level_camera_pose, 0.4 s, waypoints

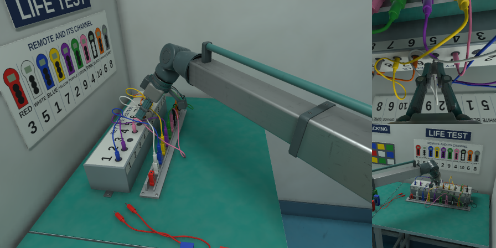R -160 399 712, -55 82 14, -24 0 -97, 10. Base. Camera 538, -2 53 85, 100 4 0
R460600428445582514476500403010 B500500500

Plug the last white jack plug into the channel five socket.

R460601427445582514476500403000
